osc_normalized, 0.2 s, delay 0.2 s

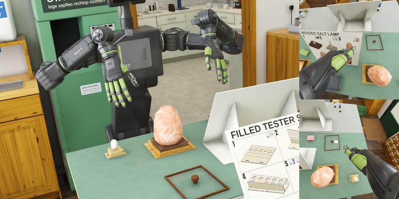R 506 -143 287, -13 47 -88, 84 -41 -35, 25, tips 66 90 86, 31 125 113, 6 136 118, -20 125 114, -46 111 97. L 492 169 291, -12 -47 -87, -83 -43 35, 31, tips 69 -87 87, 32 -129 111, 6 -139 116, -21 -131 111, -46 -110 97. Base. Camera 1752 -447 676, -91 27 -32, 32 94 -10

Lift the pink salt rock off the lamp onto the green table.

[-0.048, 0.131, -0.028, 0.202, 0.120, -0.247, 0.35, 0.000, 0.000, 0.000, 0.000, 0.000, 0.000, 0.000, 0.000, 0.000, 0.000, 0.000, 0.000, 0.000, 0.000, 0.000, -0.029, -0.158, -0.025, -0.209, 0.117, 0.237, 0.33, 0.000, 0.000, 0.000, 0.001, -0.018, -0.016, 0.000, 0.009, 0.004, 0.000, 0.000, 0.000, -0.005, -0.024, -0.024, 0.000, 0.000, 0.000]
